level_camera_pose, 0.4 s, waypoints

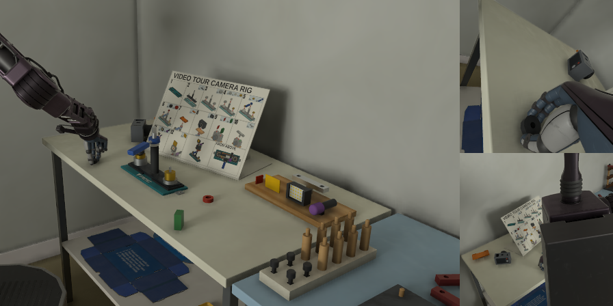R -436 622 1605, 1 100 0, 12 0 99, 21, tips 12 22 104, 20 56 105, 5 56 105, -8 34 51, -17 33 46. Base. Camera 636, 1 34 94, 100 -3 0
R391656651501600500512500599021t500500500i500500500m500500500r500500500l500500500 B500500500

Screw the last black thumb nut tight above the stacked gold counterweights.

R391644650501600500502500600006t501511497i499495499m500496499r500501497l500501498
